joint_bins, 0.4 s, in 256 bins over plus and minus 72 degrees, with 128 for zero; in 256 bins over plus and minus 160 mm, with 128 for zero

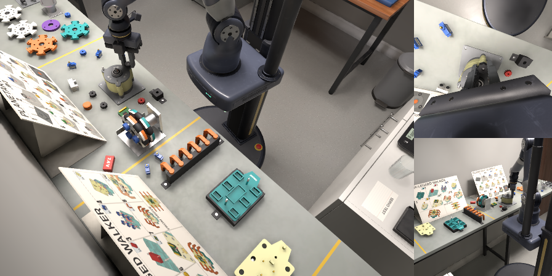R joints 22 23 109 -1 48 115, 379 -130 959, -1 0 -100, -68 73 0, 22. Torso joints 528. Base. Camera 627 628 1669, -35 -41 -84, -81 58 6

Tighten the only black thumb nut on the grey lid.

127 128 128 127 128 206 0 128 128 128 128
